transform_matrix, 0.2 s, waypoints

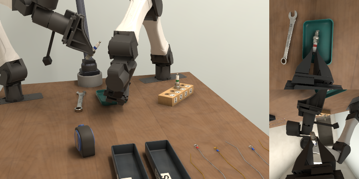R 279 -62 997, 31 85 -43, -94 33 -3, 18. L 236 14 822, -48 -19 -86, 23 92 -33, 10. Camera 1345 -323 1234, -88 34 -32, 37 93 -3
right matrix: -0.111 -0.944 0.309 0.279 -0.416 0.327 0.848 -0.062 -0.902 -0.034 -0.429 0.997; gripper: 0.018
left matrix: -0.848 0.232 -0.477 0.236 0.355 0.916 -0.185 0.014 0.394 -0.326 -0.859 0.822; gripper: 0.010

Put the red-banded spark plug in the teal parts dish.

right matrix: -0.111 -0.945 0.309 0.279 -0.416 0.327 0.849 -0.062 -0.903 -0.035 -0.429 0.997; gripper: 0.008
left matrix: -0.847 0.223 -0.482 0.234 0.355 0.913 -0.202 0.013 0.395 -0.342 -0.853 0.822; gripper: 0.020
